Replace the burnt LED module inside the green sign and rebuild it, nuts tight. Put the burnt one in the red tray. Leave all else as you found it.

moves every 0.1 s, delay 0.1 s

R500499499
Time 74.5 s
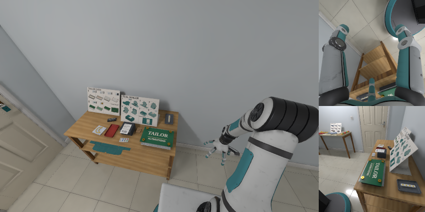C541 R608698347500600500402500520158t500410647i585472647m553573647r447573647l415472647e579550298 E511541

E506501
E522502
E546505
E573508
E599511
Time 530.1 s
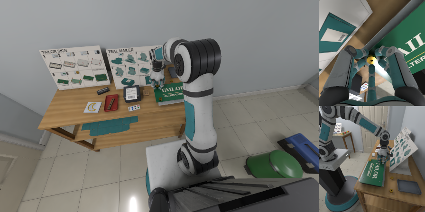C555 R497648406500600500512500401036t500474647i525492647m515521647r484521647l476492647e525541318 E489555

hold
hold
Rt500501500i498501500m499498500r501499500l501501500
R501499499500501501500t500505500i495502500m497496500r503496500l505502500
R501499499500502501500t500505500i494502500m497495500r504496500
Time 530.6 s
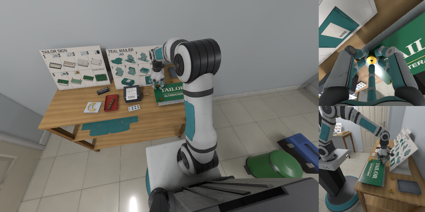C555 R496648406500600500514500401033t500475647i523492647m514519647r485520647l477492647e525540318 E489555

R501499500500502500500t500505500i494502500m496495500r504495500l505502500
Rt500505500i494502500m496495500r504495500l506502500
R501499499500505500500t500505500i494502500m496495500r503495500l505502500
R501499499500522500500t500501500i497501499m498497499r502498499l502501499
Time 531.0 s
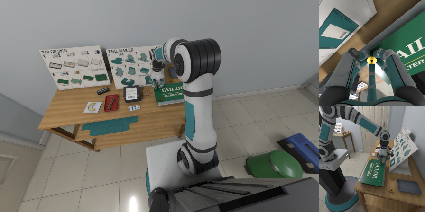C555 R496648406500600500509500400023t500480647i518494648m511515648r489516648l481494648e525540318 E489555

R501500499500541500500t500504497i493503495m495494495r504494495l507502495
R501500499500549500500t500507495i489505492m492490492r507490493l512503493
R501500499500551500500t500509495i487506492m491489492r508488493l514503493
R501499500500551500500r507489493
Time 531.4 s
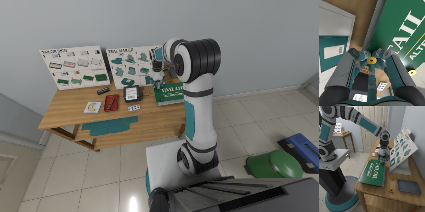C555 R497648406500600500453500412021t500481646i517494647m511514647r489515647l482495647e525541318 E489555

R501498500501551500500
R501499500501551500500l513503493
R501499500500551500500m491490493
R501499500500551500500
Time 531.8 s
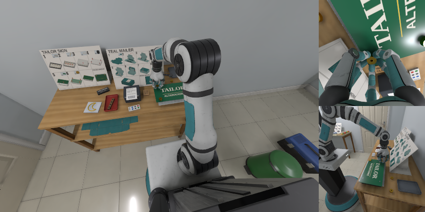C555 R496648406501600500405501469021t500481646i517494647m511514647r489515647l482495647e525541318 E489555

R501499499500551500500
R501498499500551500500
R501499499500552500500
R501499499500553500500
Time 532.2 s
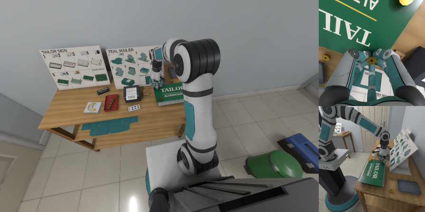C555 R496648406501600500415501553021t500481646i517494647m511514647r489515646l482495647e525541318 E489555

R502499499500554501500m490490493l513502493
R502499499500554500500
R501499499500553500500
R501499499500553500500
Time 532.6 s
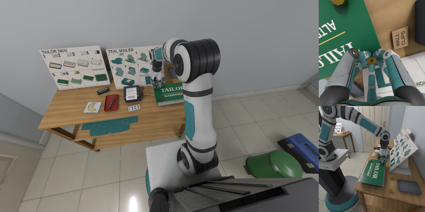C555 R496648406501600500479501598021t500481646i517494647m510514647r489515647l482494647e525541319 E489555

R502499499500554500500
R502499499500554500500
R501499499500553500500
R501499499500553500500
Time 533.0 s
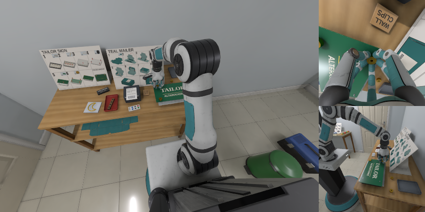C555 R496648406500600499548500588021t500481646i517494647m510515647r489515647l482494646e525541319 E489555

R501499499500553500500
R501499498500554500500
R501499498500554500500
R501499499500553500500
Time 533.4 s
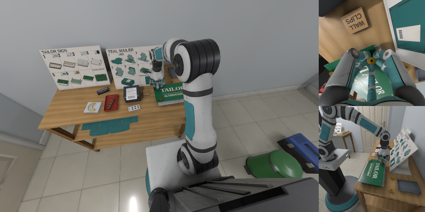C555 R496648406500600499599500517021t500481646i517494647m511515647r489515647l482494646e525541319 E489555

R501499499500553500500
R501499498501554500500
R501499498501553500500
R501499499500552501500i488505494r508490494l514502493
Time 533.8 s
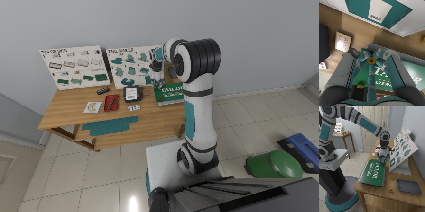C555 R497648406500600500581500441021t500481646i517494647m511514647r489514646l482494646e525541318 E489555

R500499499500548501500
R500499499500530500500
R500499499500511500500
hold
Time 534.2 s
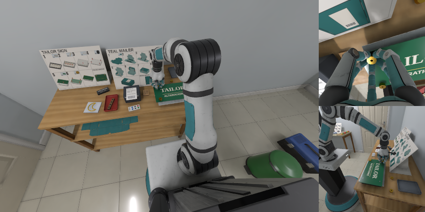C555 R496648406500600500546500411021t500481646i517494647m511514647r489515647l482494646e525541318 E489555

hold
R501499499500499500500t500506497i491504495m492492495r506492495l510502495
R501499499500498500500t500502499i497501498m497497498r502497498l504501498
R500499499500498500500t500499500i501500500m500501500r500501500l499500500
R500499499500494500500r500501500
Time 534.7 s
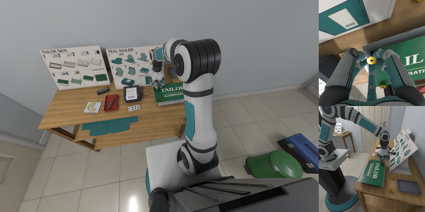C555 R497648406500600500546500411021t500481646i517494647m511515647r489515647l482494647e525541318 E489555

R501499499500477501500t500499500m500501500r500501500l499500500
R501499499500460501500i500499500m500501500r499501500
R501500500500452500500t500497500i502498500m502502500r498502500l497499500
R501500500500450500500t500495500i506496499m505505499r496505500l495498500
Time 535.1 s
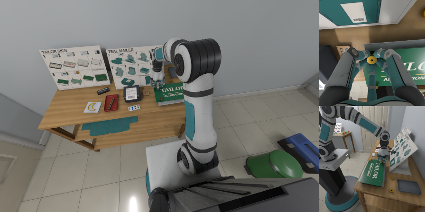C555 R496648406499600500572500431025t500479647i520495647m511516647r489516647l481494647e525541318 E489555

R501499499500449500500i507497499
R501499499500449500500i507497499m504504500
R501499500500450500500i502500500m501502500
R501499500500450501500
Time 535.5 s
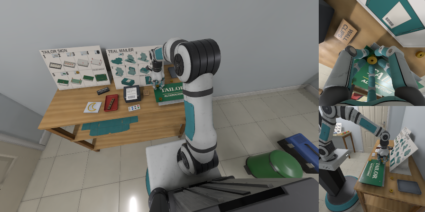C555 R496648406500600500600500509036t500474647i526491646m516521647r485521647l476492647e525541319 E489555

R501499499500450501500i499501501m499500500
R501499499500450500500i499501500
R501499499500449500500
R501499500500449500500
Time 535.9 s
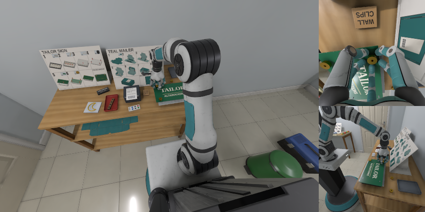C555 R496648406500600499573500568036t500474647i526492647m515521647r485521647l476492647e525541319 E489555

R501499500500450500500
R501499499500453500500
R501499499500471500500
R501499499500490500500
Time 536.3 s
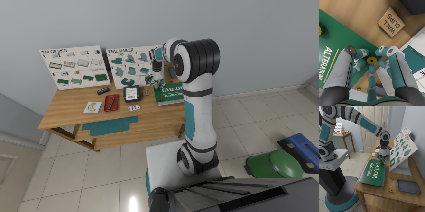C555 R496648406501600500502500600036t500474647i525492646m515521647r485521647l476492647e525541319 E489555

hold
hold
Rt500502500i499500500m499499500r501498500l502501500
R501499499500501501500t500505500i496501500m497496500r503496500l505502500
R501499499500502501500t500505500r503495500l505502500
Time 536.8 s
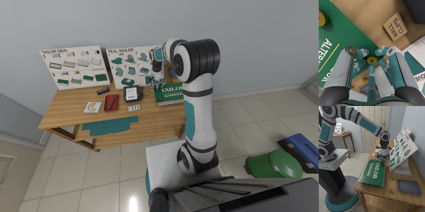C555 R496648406501600500498500600035t500475647i525492646m515521647r485520647l476492647e525541319 E489555

Rt500505500i495501500m497496500r503495500l506502500
R501499500501502500500t500505500i495501500m497496500r504495500l506502500
R501499500501505500500t500505500i495501500m497496500r504495500l506502500
R501499499500522501500t500500499i495502500m499497500r500500499l501500499
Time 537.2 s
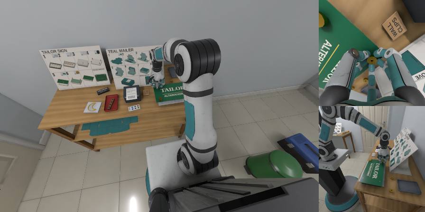C555 R496648406500600500502500600024t500481647i519493647m512517647r488516648l482494648e525541318 E489555

R501499499500540501500t500502499i499501499m499498499r502498498l503501498
R501500499500549500500t500506497i495502497m495494496r505492496l509502496
R501499499500550500500t500509496i491504495m492491494r507488494l513503494
R501499500500550500500t500510495i488505493m490489492r509486492l516504492
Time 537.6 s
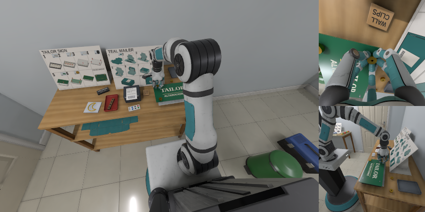C555 R497648406500600500564500576022t500482647i518494646m512515647r490515647l483495647e525541318 E489555

R501499500500550500500r508487492
R501499499500550500500m491490493l515503492
R501499499501551500500i489505494
R501499499501551500500m492489493r508488492l515504492
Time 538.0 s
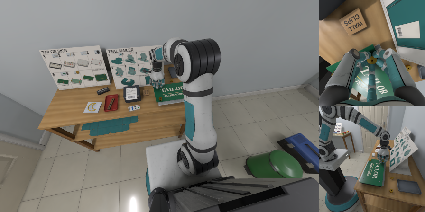C555 R497648406500600500599500511020t500483646i517493646m511515647r490515647l483495647e525541318 E489555

R501499500500550500500
R501499500500550500500r507489493
R501498500500550500500l514502493
R501499500501550500500
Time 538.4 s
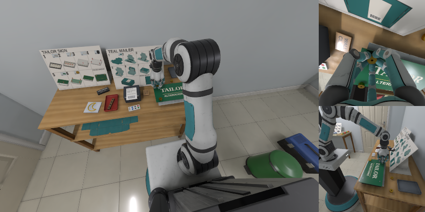C555 R496648406501600500580499440019t500483646i517492646m511514646r491514647l483497647e525541319 E489555

R501499500501547500500t500507497i491506495m493492495r505489494l513501494
R501499500500530500500t500507497i491506495m493492495r505489494l513500493
Rt500508496i490507494m492492494l515500492
Ri490508494
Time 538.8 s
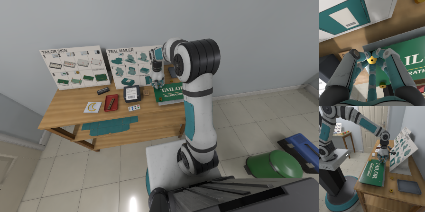C555 R496648406501600500546499411018t500483646i517492646m511514646r492514647l484497647e525541319 E489555

Rm491491494r505487493l516499492
Rt500507497i492506496m493493496r504489495l512500495
Rt500502499i497502498m497497498r501496498l504500498
Rt500500499i500500499m500499500r500500499l500500499
Ri500500499m500500499l500500499
R502498499500499500500t500500499i501500500r500500499l500499500
R502493499500494500500m500501499l500499500
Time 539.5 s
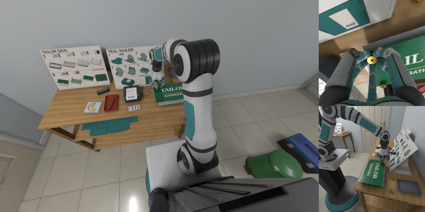C555 R496648406501600500546499411023t500481647i518491646m513515647r491517647l481497647e525541319 E489555

R502486500500486500500t500498500i503499500m502502500r498502500l498498500
R505482503500473500500t500494500i507499500m504506500r495505500l493496499
R509483507500461501500t500490500i510499500m505508500r493507500l491495499
R513490510500455501500t500491500i510499500m505508500r493507500l491496499
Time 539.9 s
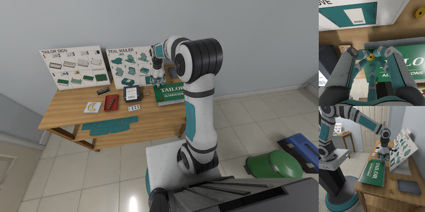C555 R498642407500600500576499435034t500475646i524490646m516520646r487521647l476493647e526540318 E489555

R515496513500453500500i506500500m503505500l495497500
R516500514500452500500i502500500
R516499514500452500500
R517499514501453500500
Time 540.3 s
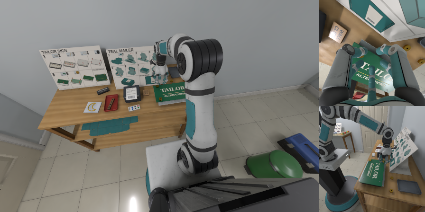C555 R504641413500600500600500492046t500469646i530490646m518525646r482525647l471491647e527541320 E489555

R516499514501453500500
R516499514500452500500
R516499514500452500500
R517500514500453500500
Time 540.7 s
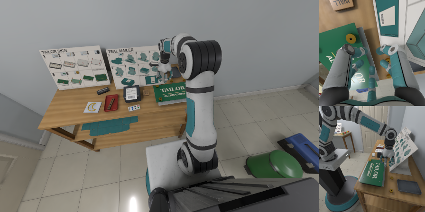C555 R511641420500600500575500567046t500469646i529490646m518525646r482525647l471491647e529544325 E489555

R516499514500453500500
R516499513500452500500
R516499513500452500500
R516499514501452500500
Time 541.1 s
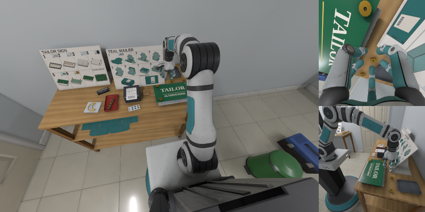C555 R517641425500600500521500598046t500469646i529490646m518525646r482525647l471491647e531547328 E489555

R517499515501452500500
R517499514500451500500
R516502514500450500500
R515506513500451500500
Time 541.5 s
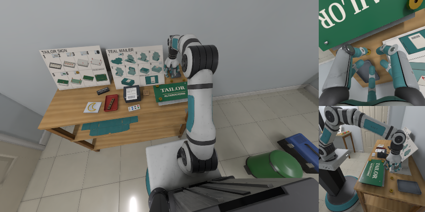C555 R525642433499600500442500582046t500469646i529490646m518525646r482525647l471491647e534552335 E489555

R512514509500459500500
R506524504501470500500
R502526501501480500500
R501520500501487500500
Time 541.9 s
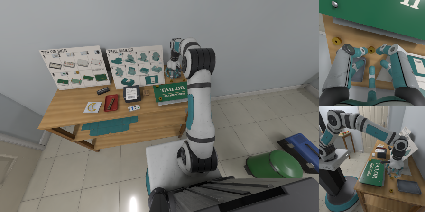C555 R528651435499600499411500546046t500469646i529490646m518525646r482525647l471491647e535556339 E489555

R501512499500492500500
hold
R500500499
hold
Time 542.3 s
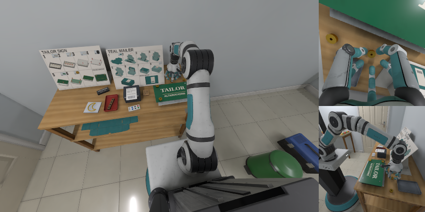C555 R528654435499600499408500539046t500469646i529490646m518525646r482525647l471491647e535557340 E489555

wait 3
R501504500501500499500t500502500m499499500r501498500l502501500
R501510499t500505500i496501500m497497500r503496500l505501500
R500513499r503496500
R500512499t500505500m497497500r503495500l505502500
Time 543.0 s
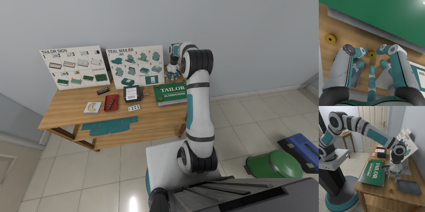C555 R528657435500600500408500539041t500473647i528491646m517523646r484523647l473491647e535558340 E489555

R501509499t500505500i496502500m498496500r503495500l505502500
R501506499t500505500m498496500r503495500l505502500
R501503499t500505500i496501500m498496500r503495500l505502500
Rt500505500i496501500m497496500r503495500l505502500
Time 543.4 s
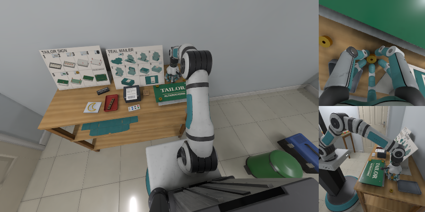C555 R528661435500600500408500539031t500478647i524492646m515520646r487518647l478493647e535559341 E489555

Rt500505500i496501500m497496500r504495499l505502499
Rt500500499i496501500m497496500r501499499l503501499
Rt500499499i496502500m499500500l501500499
Ri496502500
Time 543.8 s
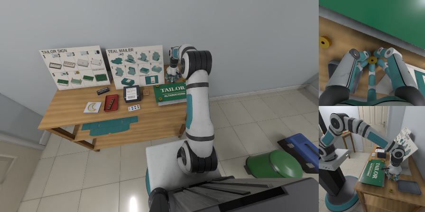C555 R528661435500600500408500539024t500481647i520493646m512516647r489516647l482495647e535559341 E489555

Rt500502499i499501499m498497498r502497498l503501498
R500498500t500506498i494502496m495493496r505493496l508502496
R500492500501499500500t500507497i492502495m494491495r506491495l510503495
R501484499501498500500
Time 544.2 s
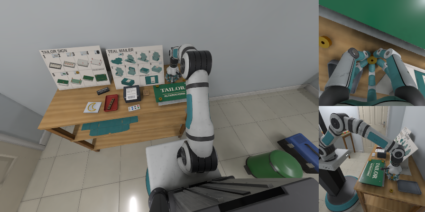C555 R528661435500600500408500539022t500481646i518494646m511516646r489515646l482495646e535559341 E489555

R501471499500496500500
R501461499500495500500i493503496m495493496r505493496
R502461498500493500500
R504469496500489500500
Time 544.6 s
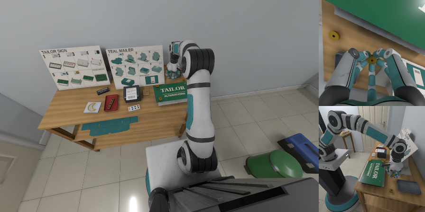C555 R528648435500600501406500533021t500481646i518494646m511515646r489515646l483495646e535554337 E489555

R511480492500478500500
R519488486499466500500
R524495481499459500500
R526498480500456500500t500508497i491504496m493491495r507491495l512503495
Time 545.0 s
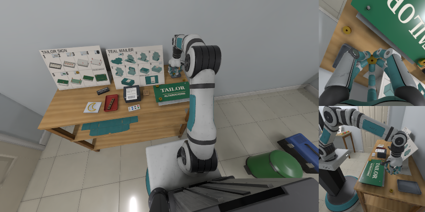C555 R532641432500600500400500502021t500481646i518494646m511515646r489515646l483495646e537551333 E489555

R526499480500454500500t500509496i490505495m492490494r507490494l513503494
R526499480500454500500
R526499479500454500500
R526499479500454500500i490504495m493489494
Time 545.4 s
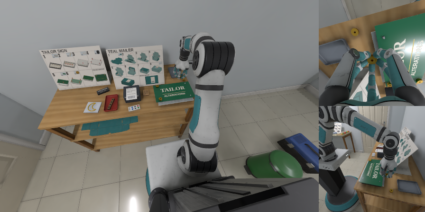C555 R543640424500600500421500439021t500482646i518494646m511515646r490514646l483495647e541545327 E489555

R523499482500460500500
R516499487500471500500
R510499493500483499500
R504499497500493499500
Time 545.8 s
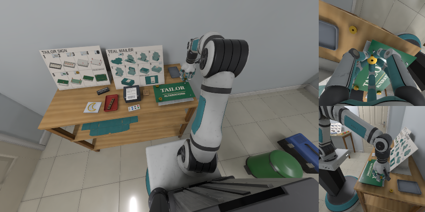C555 R553640416499600500470500405021t500482646i518494646m511515646r490514646l483495647e544541321 E489555

R501499499500498500500
hold
hold
hold
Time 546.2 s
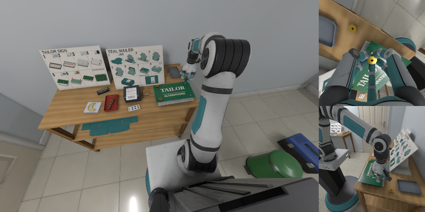C555 R554640416499600500473500404021t500482646i518494646m511515646r490514646l483495647e544541321 E489555

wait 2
R500505499
R499512499
R499514499
R499511499500499500500
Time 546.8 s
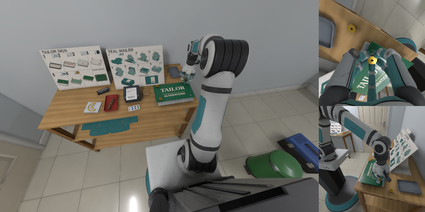C555 R553645416499600500473500404021t500482646i518494646m511515646r490514646l483495647e544542322 E489555

R500508499
R500506499
R501503499500501500500t500509495i491504496l513503493
R500500499500505500500
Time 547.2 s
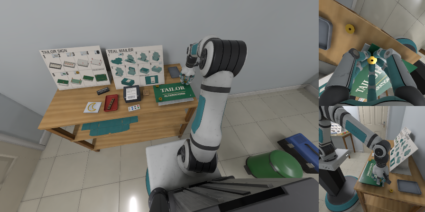C555 R553648416500600500474500404021t500482646i518494646m511515646r490514646l483495647e544543323 E489555

R500499499500522500500
R501499499500541500500
R501499499500550500500
R500499498500551500500
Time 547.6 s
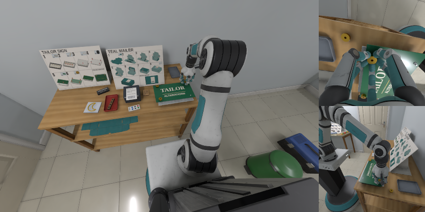C555 R553648416500600500430500429021t500482646i518494646m511515646r490515646l483495647e544543323 E489555

R500499498500551500500
R500499498500551500500
R500499498500551500500
R500499498500551500500
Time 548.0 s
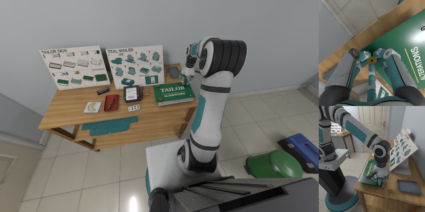C555 R553648416500600500401500488021t500482646i518494646m511515646r490514646l483495647e544543323 E489555

R500499498500552501500
R500500498500552501500
R500500498500551500500
R500499498500551500500
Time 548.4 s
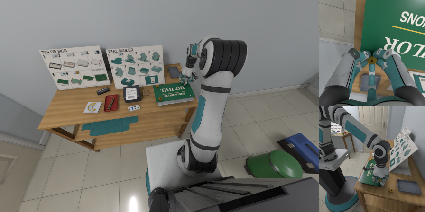C555 R553648416500600501427500568021t500482646i518494646m511515646r490515646l483495647e544542323 E489555

R500499498500551500500
R500500498500551501500
R500500498500551501500
R500499498500551500500
